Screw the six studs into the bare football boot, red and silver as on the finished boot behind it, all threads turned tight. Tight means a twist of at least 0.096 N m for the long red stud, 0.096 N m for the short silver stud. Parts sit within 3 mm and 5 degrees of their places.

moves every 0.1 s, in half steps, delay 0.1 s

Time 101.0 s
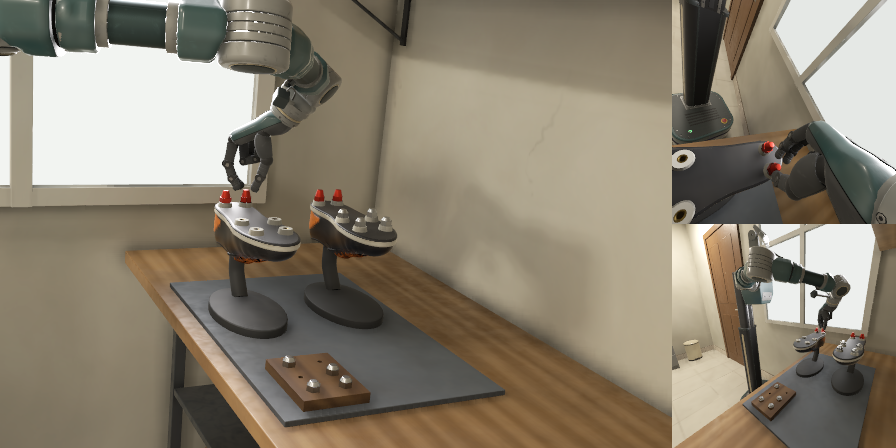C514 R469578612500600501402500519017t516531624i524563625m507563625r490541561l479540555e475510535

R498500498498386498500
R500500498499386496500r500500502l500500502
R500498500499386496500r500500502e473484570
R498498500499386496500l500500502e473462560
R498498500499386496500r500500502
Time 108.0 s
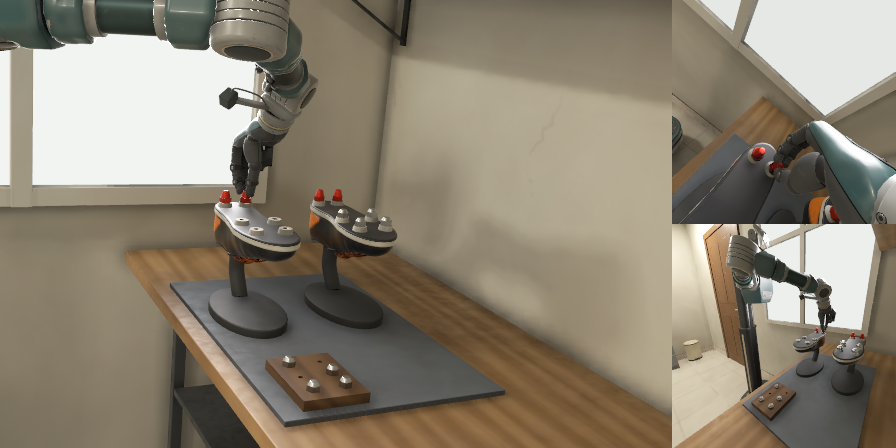C514 R469580612500600500446500584004t514537624i524555625m507557626r490543556l478542551e476504517

hold
Rt504511497m499491496
R493500497500496500500t501504499i500499499m499497498
R495500497500492500500t499500500i500500499m500501500
R496496499500482500500t500499500i500501500m500502500
R496494499500468500500t500498500i500502500m500502500
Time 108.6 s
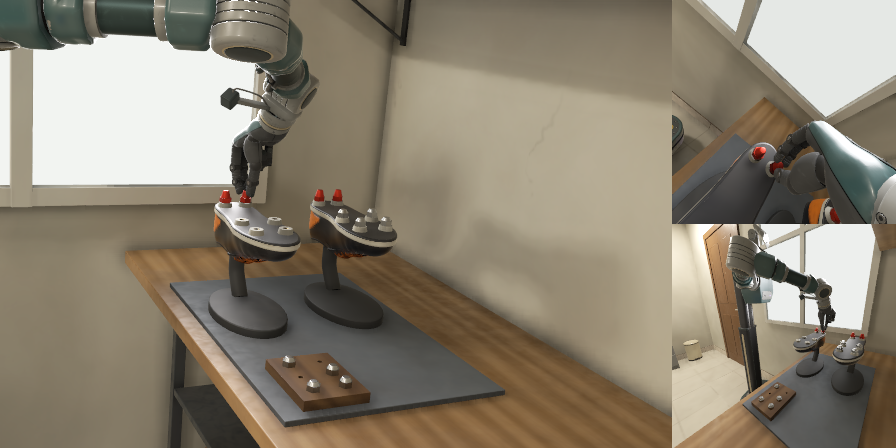C514 R469580611500600500443500582006t513536625i524556625m507558626r490543556l478542551e476504517

R496492501500444500500t501497500i500503500m500503500
R496492503500424500500t501495500i500506500m500506500r500499501l500499501
R496494503500408500500t501493500i500508500m500507499r500499502l500499504
R496496503498398498500r500498506l500499503
R496496501498394498500m500502499r500499504l501499506
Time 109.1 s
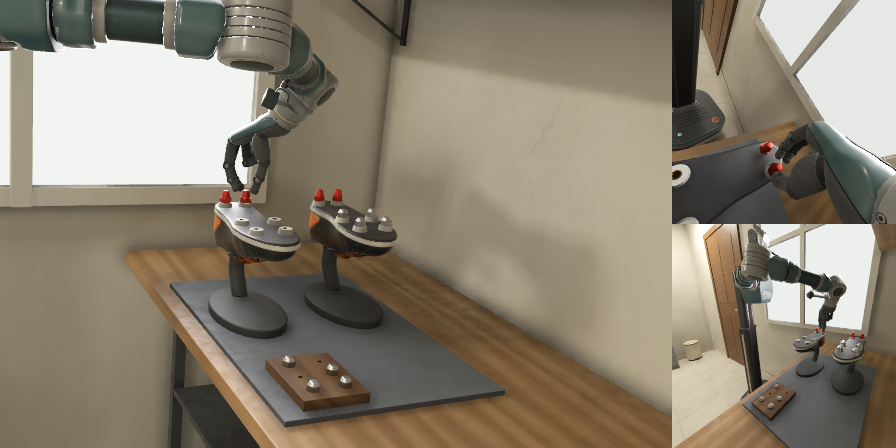C514 R469578611500600501406500533020t514530625i524564625m507565626r490542558l478540554e476508529

R498496500500394498500r500499507
R498498498500392500500e477496592
R498500498500392498500t501500500r500499503l500500502
R498498500498392498500r500500501
R498498500498392498500r500500501
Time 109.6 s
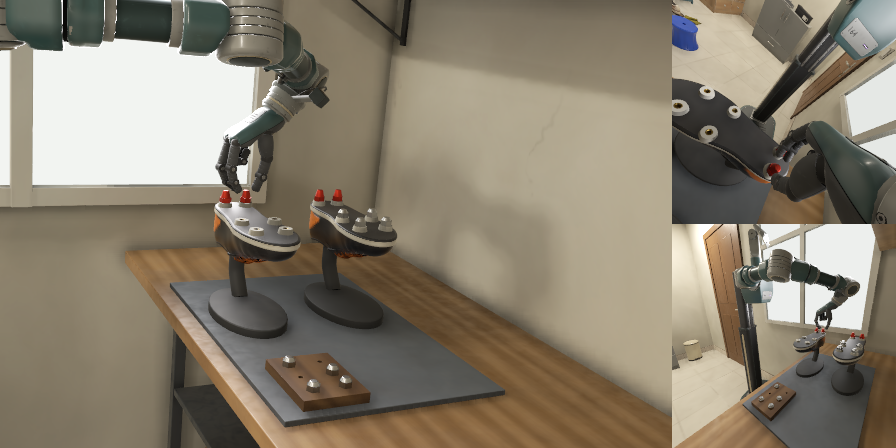C514 R469578612499600501419500441023t515528625i524566625m507566625r490540565l479540559e471509552

R498498500499392496500e477470551
R500498498501392496500e482458536
R500496498500394498500
R498500498500394500500
R498502500500394498500
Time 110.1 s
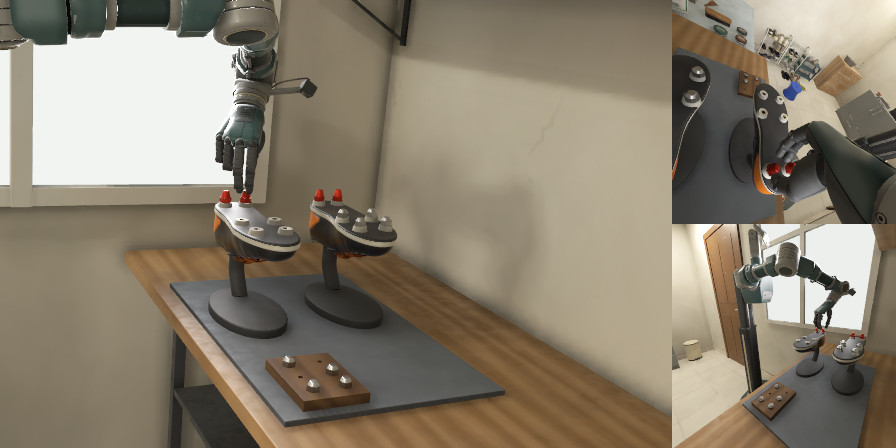C514 R469578611499600500503500400023t515528625i524566625m507566625r490540566l479540559e467502562

R498506500500392498500e502468487
R498510500500392498500
R496514501498396500500e514488465
R496516501498408500500
R496514501500420500500
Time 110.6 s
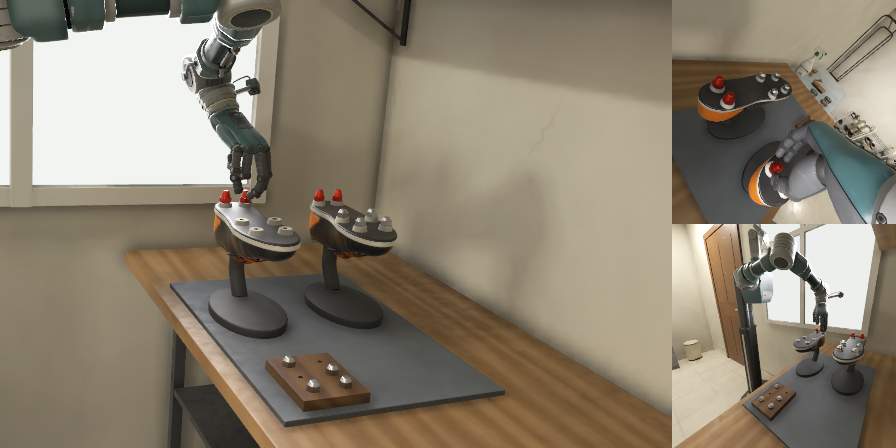C514 R469581611499600500584500445023t515528625i524566625m507566625r490540566l479540559e468495557

R496510501502440500500
R496508499500462500500
R498504500500482500500
R498500500
hold
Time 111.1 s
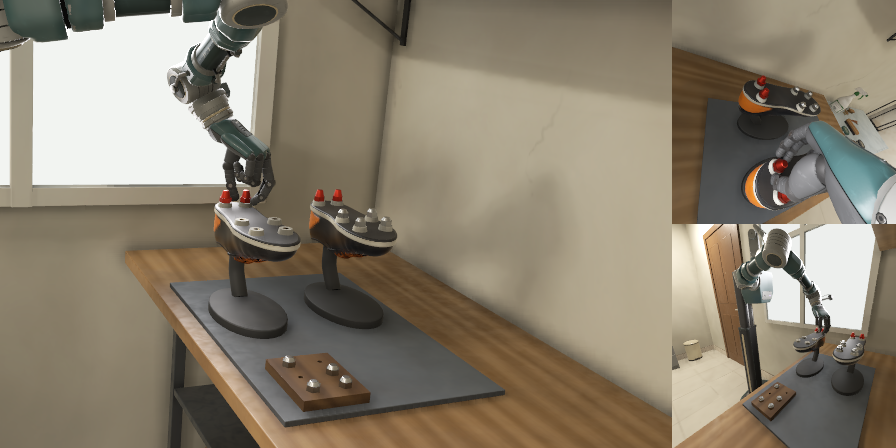C514 R469583612499600500598501482023t515528625i524566625m507566625r490540566l479540559e471494550

hold
R496498501500506498500t500506500i500497501m500495500
R496498501500510498500
R496500501500510500500i500495500m500495500
Rt500501500i500493500m500495500
Ri500496500m500499500
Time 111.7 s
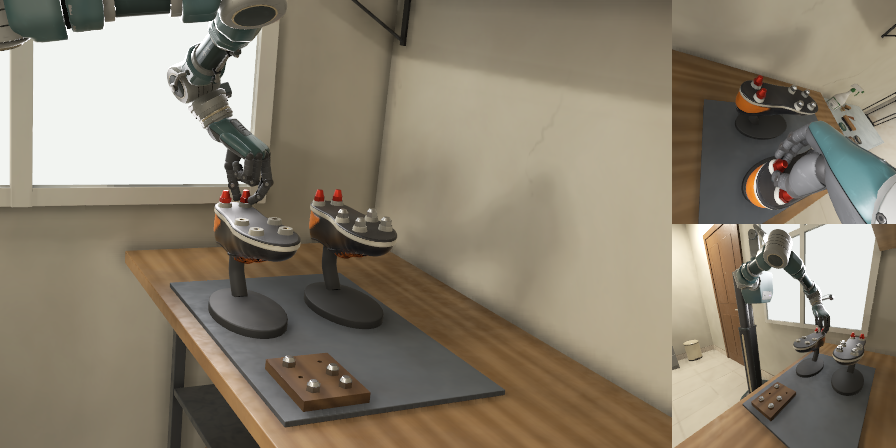C514 R469583612500600500597500477015t515532625i524563626m507562625r490540566l479540559e470494551

R496498501500502500500t501511497i499495498m499496498r500500499l500500499
R496500501500508500500t502523492i498491496m499492496r500500497l500500497
R496500501500514500500i498490496m499491496l501500497
R496498499500524500500t503520492m500492496r500500497
R498498498500538500500t503520493m500490496r500500497l501501498
